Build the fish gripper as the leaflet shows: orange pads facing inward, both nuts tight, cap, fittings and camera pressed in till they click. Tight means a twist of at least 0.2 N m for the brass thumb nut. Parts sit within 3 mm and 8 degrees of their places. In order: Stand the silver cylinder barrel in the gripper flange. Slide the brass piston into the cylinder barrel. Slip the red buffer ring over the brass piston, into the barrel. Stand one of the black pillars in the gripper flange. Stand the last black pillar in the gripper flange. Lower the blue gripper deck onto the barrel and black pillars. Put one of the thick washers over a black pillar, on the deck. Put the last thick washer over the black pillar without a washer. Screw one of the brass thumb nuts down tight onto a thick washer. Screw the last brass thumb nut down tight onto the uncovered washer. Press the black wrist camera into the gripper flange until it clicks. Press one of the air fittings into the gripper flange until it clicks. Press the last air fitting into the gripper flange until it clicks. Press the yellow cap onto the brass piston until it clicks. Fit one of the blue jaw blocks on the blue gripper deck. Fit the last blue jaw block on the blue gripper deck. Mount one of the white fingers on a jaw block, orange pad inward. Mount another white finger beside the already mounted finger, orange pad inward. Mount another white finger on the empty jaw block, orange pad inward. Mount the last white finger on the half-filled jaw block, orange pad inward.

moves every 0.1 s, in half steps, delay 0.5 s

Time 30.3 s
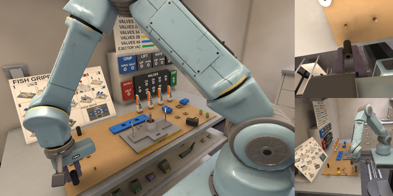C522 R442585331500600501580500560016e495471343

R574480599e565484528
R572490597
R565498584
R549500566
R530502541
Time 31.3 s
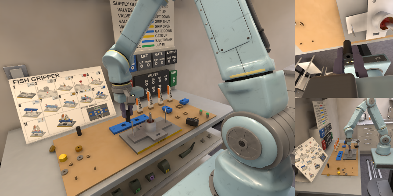C522 R476566378500600500580500560016e529458356

R500502500
R500506500
R500510500
R500510500
R500508500
R500508500
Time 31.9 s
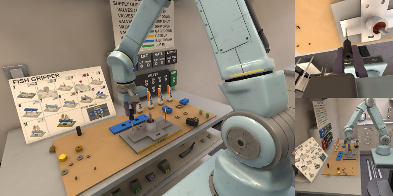C522 R477567379500600500580499560016e529458356

R500506500
hold
hold
R502508500
R500516500
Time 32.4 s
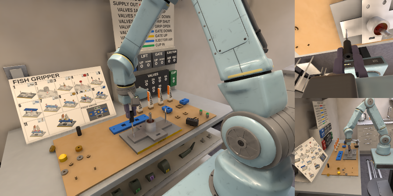C522 R477570379500600500580500560016e528459357

R500528500
R500538500
R500544500
R500546500
R502544500
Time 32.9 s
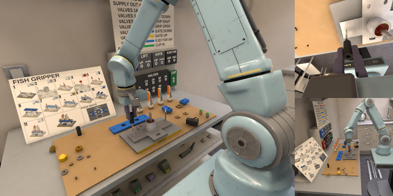C522 R477572379500600500580500560016e527460359

R500540500
R500530500
R500518500
R500506500
R500502500
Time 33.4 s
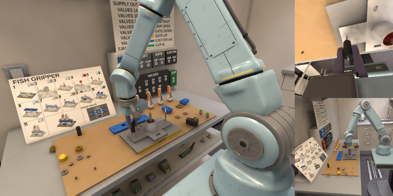C522 R477583379500600500580500560016e520465364

hold
hold
R500500500500502500510
R500500500500502500509
hold
hold
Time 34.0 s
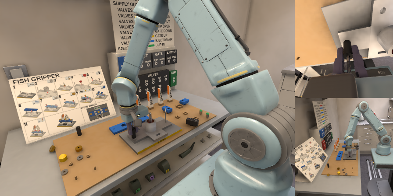C522 R477588379500600500580500560016e517467366

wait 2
R498490498
R496474496
R496452498
R498438500
R500440500
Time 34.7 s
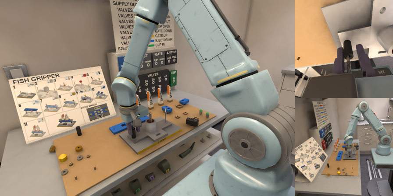C522 R477588379500600500580500559025e517467366

R496454500498498500508
R475476507
R451494515500498500500
R418508522500496500500e455534535
R392514529500494500500
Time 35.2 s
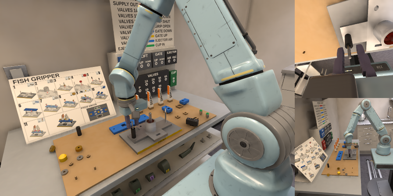C522 R477577379500600501581500559025e524461360

R377522532500492500500
R373528533500492500500
R373534533500492500500
R373536535502492502500
R377530532502492502500
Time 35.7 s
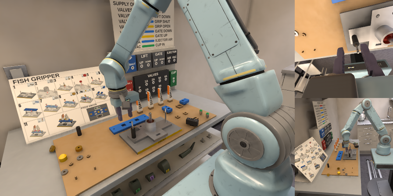C522 R466573382500600500579500561033e520464363

R388524529500494500500
R420516522500496500500
R451510513
R477502506502498502500
hold
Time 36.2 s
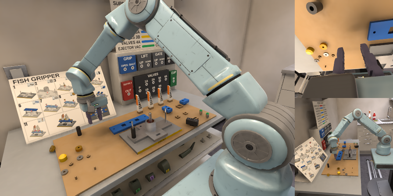C522 R428581391500600500574500567033e492490373

R500500500
hold
R500502500
R500508500
R500520502
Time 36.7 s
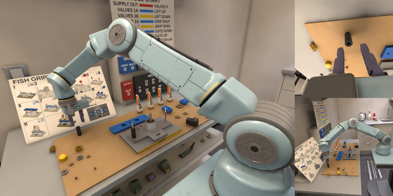C522 R412584395501600500572500570033e483501373

R500534502
R502542500
R502534502
R504518504
R504508504
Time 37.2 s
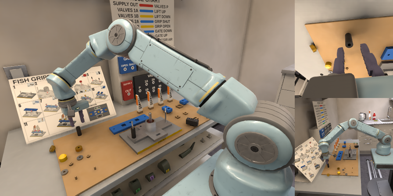C522 R413586396500600500572500570033e483502373

hold
R500500500
hold
R500498500500500500480
R500500500
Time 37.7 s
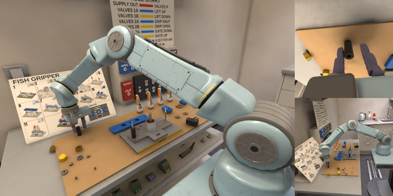C522 R413593396500600500572500570033e482505374

hold
hold
R500500500500500500493
hold
R500498500500500500493
R500484500500500500504
